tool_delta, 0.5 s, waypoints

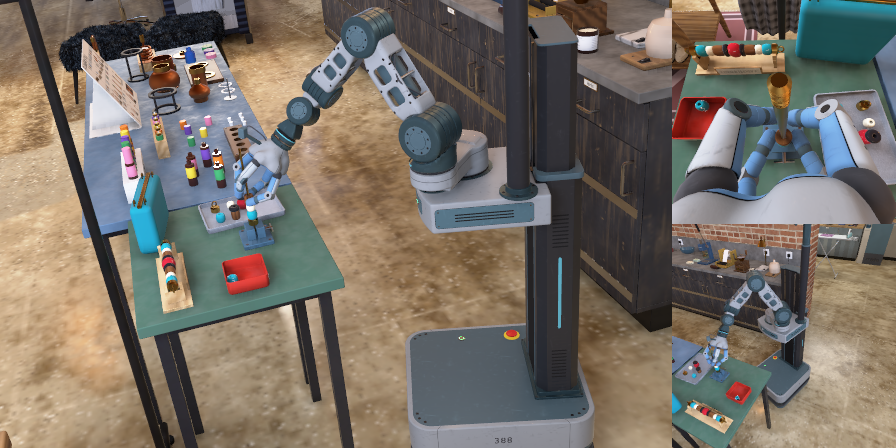R -345 876 1845, -69 71 -17, 32 50 80, 27, tips 0 -20 154, 16 0 153, 0 26 157, -27 0 157. Base. Camera 1013, -6 47 88, 99 12 0

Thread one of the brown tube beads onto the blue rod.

R481524463500500499548t500473503i530500504m500521501r479500501 B500500500
